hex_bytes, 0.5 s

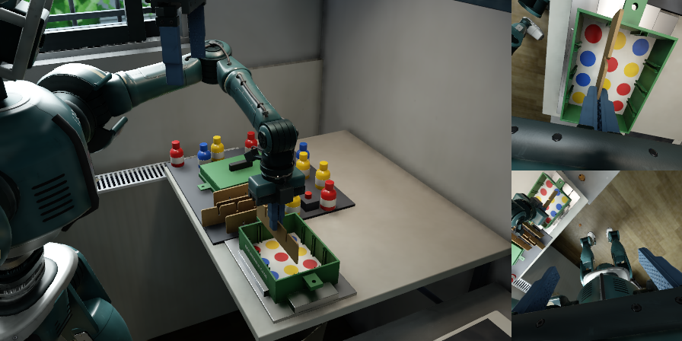R -94 187 630, 0 100 0, -13 0 -99, 110. L 40 607 837, 0 100 0, 91 0 42, 2. Base. Camera 1597, 0 49 87, 100 1 0

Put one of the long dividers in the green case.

8008008008008008000007D77FD86D80580883CFFF800800800
